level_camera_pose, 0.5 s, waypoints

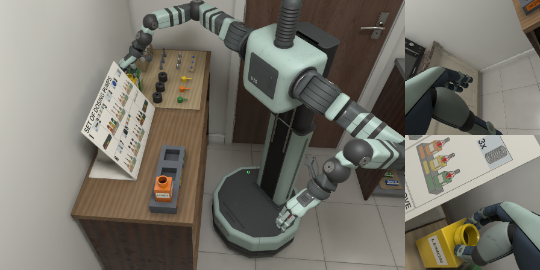R -338 925 1237, 0 100 1, -94 1 -34, 29, tips 13 19 104, 21 60 105, 5 61 105, -8 34 50. L 265 874 492, -1 100 -1, 87 1 50, 81, tips 13 10 103, 18 -89 104, 3 -89 105, -11 -90 102. Base. Camera 1067, 0 73 69, 100 0 0
R415731559500600501406501466029t500500500i500500500m500500500r500500500 L566718373499600499587501550081t500500500i500500500m500500500r500500500 B500500500

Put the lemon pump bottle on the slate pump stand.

R416725559500600501406501466015t502524492i498487497m500487496r500501498 L566719373
